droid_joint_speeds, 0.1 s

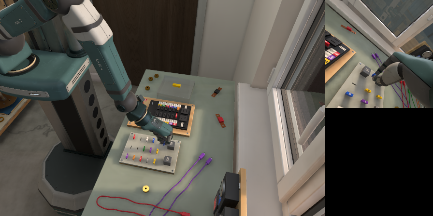R joints -83 52 113 -27 0, 116 547 776, 1 9 -100, 13 99 9, 0, tips 15 40 124, 16 55 125, 7 44 63. Torso joints 645. Base. Camera 628 657 1533, -66 -15 -73, -21 98 -1

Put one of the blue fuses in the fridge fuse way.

[-0.03, -0.01, 0.01, 0.00, 0.01, 1.00, 0.000, 0.000, 0.000, 0.000, 0.000, 0.000, 0.000, 0.000, 0.000, 0.000, -0.068, 0.000, 0.00]
